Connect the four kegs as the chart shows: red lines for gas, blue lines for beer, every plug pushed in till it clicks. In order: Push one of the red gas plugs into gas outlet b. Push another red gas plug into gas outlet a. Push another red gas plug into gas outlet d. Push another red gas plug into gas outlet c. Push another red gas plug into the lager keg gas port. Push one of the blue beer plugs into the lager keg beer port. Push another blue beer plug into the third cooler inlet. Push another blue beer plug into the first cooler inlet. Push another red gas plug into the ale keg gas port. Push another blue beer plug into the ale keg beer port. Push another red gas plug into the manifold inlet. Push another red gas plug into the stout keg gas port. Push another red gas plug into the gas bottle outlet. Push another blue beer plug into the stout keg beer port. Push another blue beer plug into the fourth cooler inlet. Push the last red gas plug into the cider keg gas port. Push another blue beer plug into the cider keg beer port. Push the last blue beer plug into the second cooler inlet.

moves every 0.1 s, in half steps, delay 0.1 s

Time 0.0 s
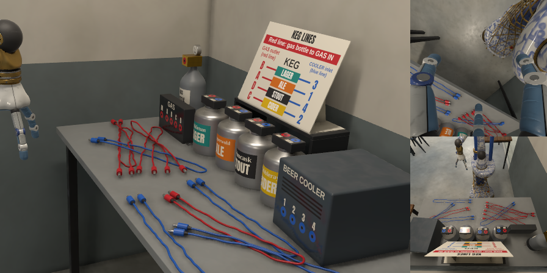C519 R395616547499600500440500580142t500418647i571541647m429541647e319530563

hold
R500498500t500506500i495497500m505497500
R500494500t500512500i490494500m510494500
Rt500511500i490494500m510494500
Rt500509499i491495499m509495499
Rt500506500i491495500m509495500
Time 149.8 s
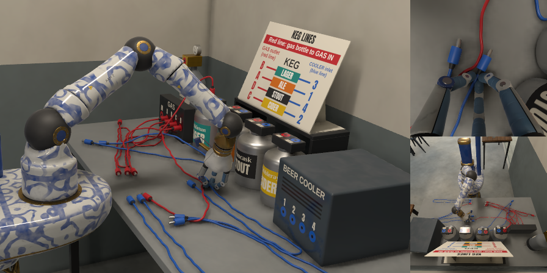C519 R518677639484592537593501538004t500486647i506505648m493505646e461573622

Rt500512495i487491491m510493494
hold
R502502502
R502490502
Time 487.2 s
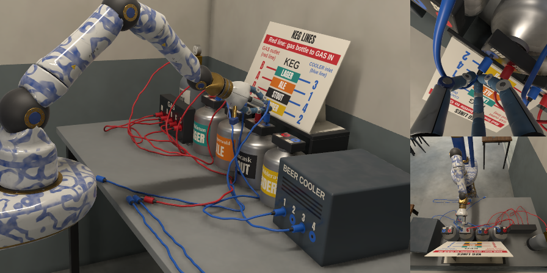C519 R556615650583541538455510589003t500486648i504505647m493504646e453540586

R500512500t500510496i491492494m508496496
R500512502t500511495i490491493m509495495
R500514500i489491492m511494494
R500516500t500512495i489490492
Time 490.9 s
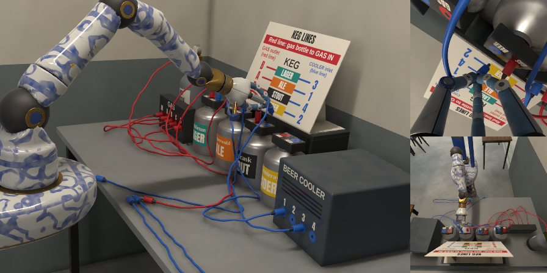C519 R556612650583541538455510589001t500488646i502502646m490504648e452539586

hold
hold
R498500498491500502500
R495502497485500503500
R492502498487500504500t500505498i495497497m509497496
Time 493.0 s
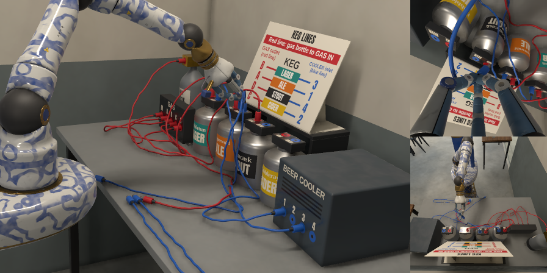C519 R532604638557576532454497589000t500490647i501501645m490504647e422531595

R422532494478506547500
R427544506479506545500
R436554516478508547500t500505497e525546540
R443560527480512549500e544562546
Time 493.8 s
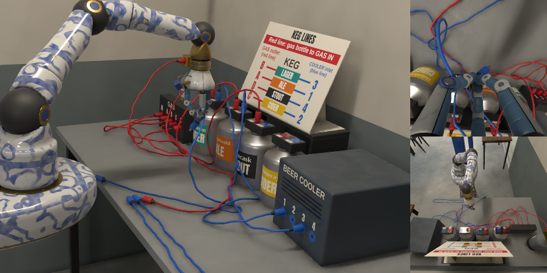C519 R504622642500600505473496596000t500489647i501500645m491504648e432549608

R468576538496552538500t500507497i494497497m511495494e553568511
R467576540501558527500i493497496m512495494e524548511
R469576543505562517500t500508496i491496495m513494493e500530512
R471576543506566511500i493496495m512494493e485518515
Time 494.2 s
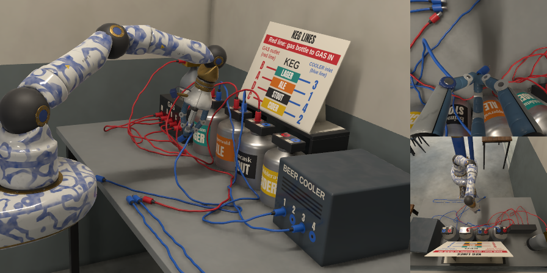C519 R496640652471595505514499599000t500489647i501500645m491504647e443564611

R475576542504572511500t500509496i492495495m513494493e478516516
R480572541504574511500t500508496i492496495e478518518
R484564538504568509500i491495494m514493492
R488550528505556507500t500509495
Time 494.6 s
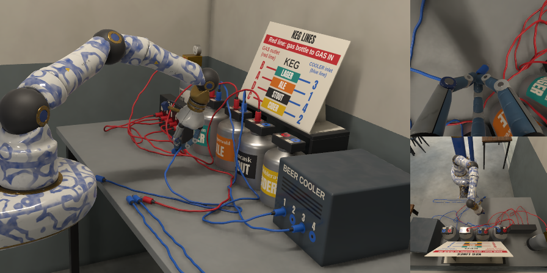C519 R490655661470593523560499580000t500489647i501500645m491504647e440568614

R492532519504538503500i491495494
R498518510502522502500
R499508504500510500500t500508496i492496495m512494493
Rt500505498i496498498m508496496
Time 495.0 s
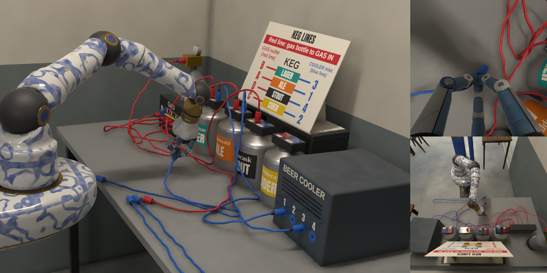C519 R489663666475591533581500559000t500489647i501500645m491504647e437569616

Rt500504498i497498498m507497496
hold
Ri496498498
hold
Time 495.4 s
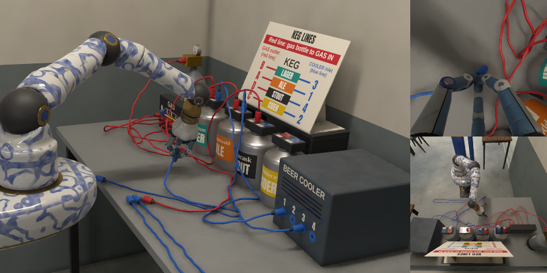C519 R489663666476591533581500558000t500488647i502500646m491505648e437569616

hold
R497502504
R493504507
R485510515
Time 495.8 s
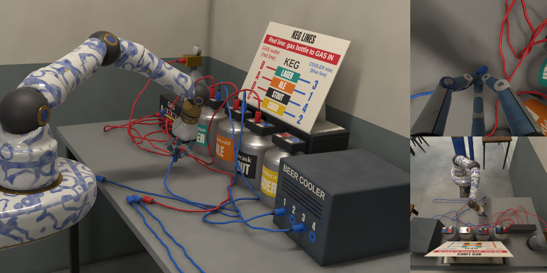C519 R489663666476591533581500558000t500488647i502500646m491505648e437569616

R480516520
R476522526
R474526527
R476528526
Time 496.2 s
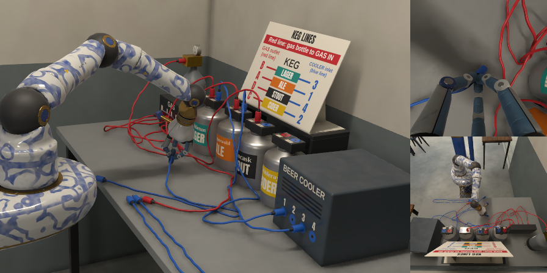C519 R485666670476591533581500558000t500488647i502500646m491505648e435571617

R477526524e487524512
R482526521
R484522517
R489516512t500505498m508496496
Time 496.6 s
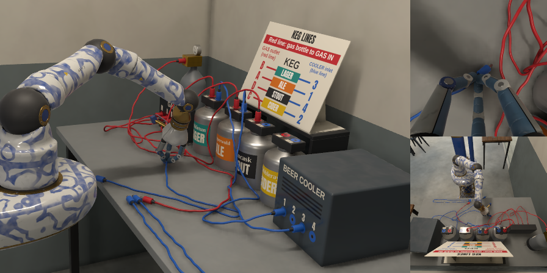C519 R480672676476591533581500558000t500488647i502500646m491505647e433576619

R494510507
R497506504t500506497i494497497m509495495
Rt500507496i493497496m511494494
Rt500506497i495498497m509495495
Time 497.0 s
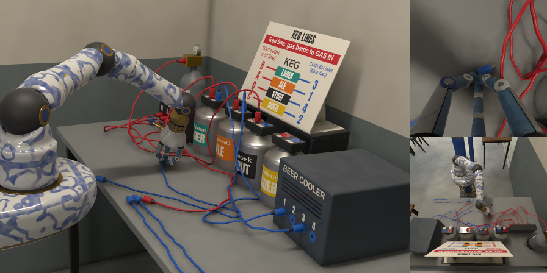C519 R479675677476591533581500558000t500489647i502500646m491505647e432578620

Rt500507497i494497496m511495494
hold
Rt500504498i499500498m507497496
Rt500497499i508505500m498502498
Rt500493500i514509501m493505499
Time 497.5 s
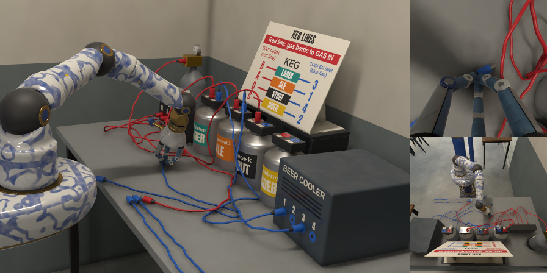C519 R479675677476591533581500558000t500489647i502501645m491504647e432578620

Rt500492500i513508502m492504500
Rt500493501i512508503
Rt500495500i509506502
Ri504502501m499501500
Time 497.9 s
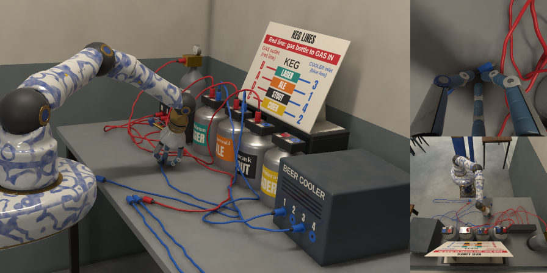C519 R479675677476591533581500558019t500481646i514508646m484509647e432578620

R500498498t500498500i500499500
R501488494
R502472488t500500501
R493450472500498500500t500501500i499500500
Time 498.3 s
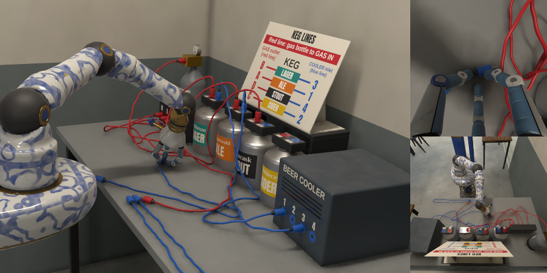C519 R479674677476591533581500558024t500478646i517510647m483509647e432577620

R479438455500494500500t500502500
R453440441500486500500t500502500e451426488
R430452435498478500500e439430488
R415466434496470499500t500501500e440436484
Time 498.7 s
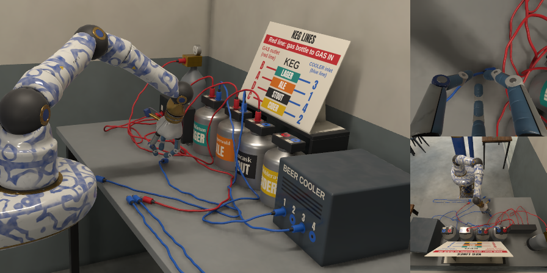C519 R474663669475591533579499562023t500480647i517510647m483510647e426564618

R411474433496464499500e445440479
R414472432496462499500e450444476
R417468428496462501500e453442470
R421464425498464502500e456442465
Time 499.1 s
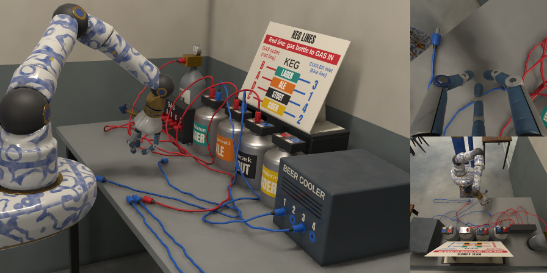C519 R456656654470592526562499578022t500481647i517510647m483510647e414550613

R427468428498468502500e461446461
R438494443498478502500e472470476
R455524462498486502500
R477536481
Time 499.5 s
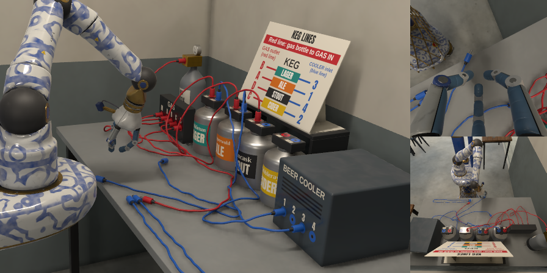C519 R441651640465592519545499589022t500481647i517510647m483510647e406540606

R493528494
R500514498
R500504500
hold
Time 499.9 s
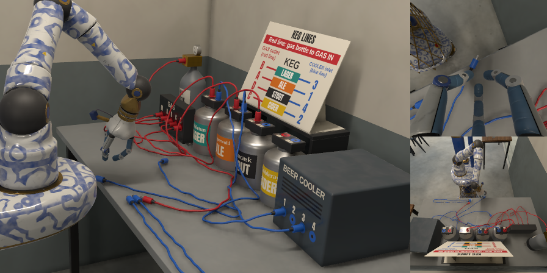C519 R438657638464592517542500591022t500481647i517510647m483510647e406542608

hold
R501516496
R502534492500498502500
R502556490e517538528
R502570490502498500500e518548532
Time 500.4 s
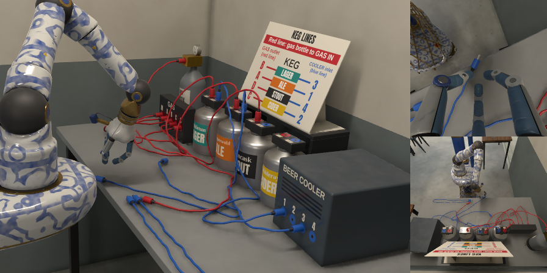C519 R438659637464592517542500591022t500481647i517510647m483510647e407544609

R501566494e521546527
R503552496e516538520
R500536500500500500500
R500526500
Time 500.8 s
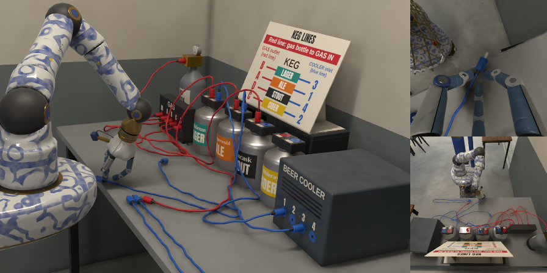C519 R438674635462591517540500591022t500481647i517510647m483510647e411553615

R500516500
R498512500
Rm494501503
Rm493502504
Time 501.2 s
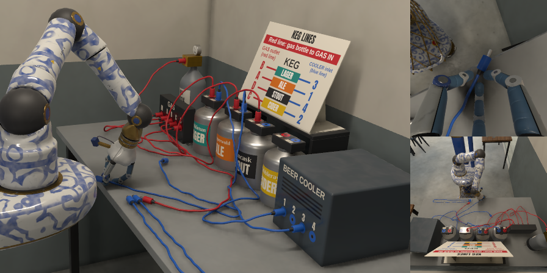C519 R438677636462591517541500591019t500481647i517510647m489508644e412556616

Rm491502504
Rm490502505
Rm489502505
Rt500504500i496497500m497499504
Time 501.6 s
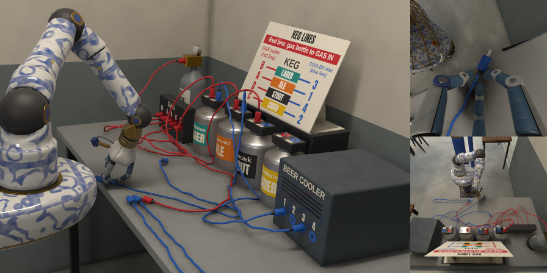C519 R438677635463591517541500591019t500481646i516510647m489509644e412556616

Rm498499503
Rt500505500i496497500m499499503
Rt500504500i495497500m499498502
Rt500504500m500498502
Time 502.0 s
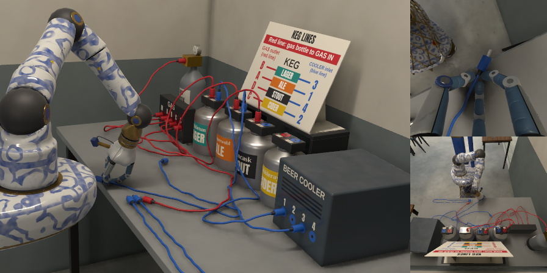C519 R438677635462591516541500591011t500485646i513507647m491507644e412556616

Rt500504500i495497500m500498502
Rt500505500i495497499m501498501
Rt500506500i494496499m501497501
Rt500504499i494496499m500498501
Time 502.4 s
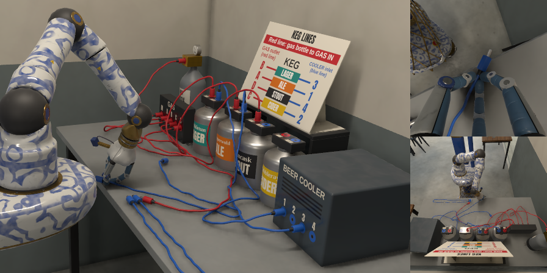C519 R438677635462591516540501591007t500486647i509506648m493506646e412556616

Rt500501499i494496499m498499501
Ri493495498m498499500
Rt500504499i495496498m500498500
Rt500507497i493495495m504496498
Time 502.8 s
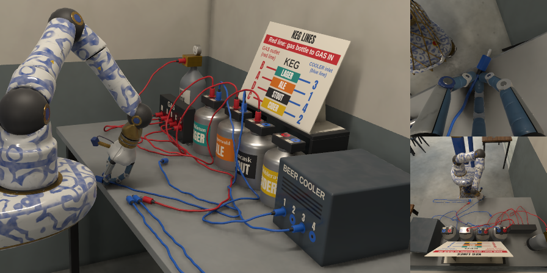C519 R438677635462591516541501591005t500486648i506505649m493505646e412556616

Rt500511495i489492492m508494495
Rt500512494i487491490m510492493
Rm510493494
R499502504i488491492
